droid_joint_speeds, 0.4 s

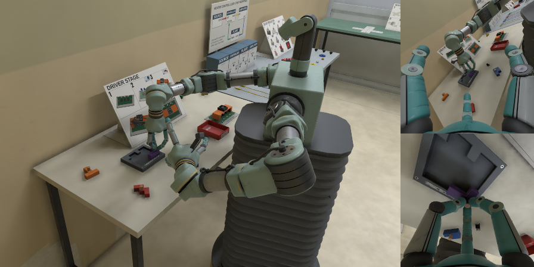R joints 78 -4 -80 62 -142 113 -48, 545 87 55, 1 2 -100, -24 -97 -2, 7, tips 0 -11 146, 10 6 146, -10 6 146. L joints 37 106 -64 119 1 62 129, 349 325 267, 42 -91 -7, -91 -42 -1, 142, tips 0 82 147, 71 -41 147, -71 -41 147. Torso joints 328. Base. Camera 42 1198 849, 23 -83 -51, -96 -29 4

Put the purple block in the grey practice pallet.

[-0.04, 0.00, -0.01, -0.02, -0.01, -0.05, 0.01, 1.00, 0.000, 0.000, 0.000, 0.000, 0.000, 0.000, 0.000, 0.000, 0.000, 0.00, 0.00, 0.00, 0.00, 0.00, 0.00, 0.00, 0.00, 0.000, 0.000, 0.000, 0.000, 0.000, 0.000, 0.000, 0.000, 0.000, 0.000, 0.000, 0.000, 0.000]
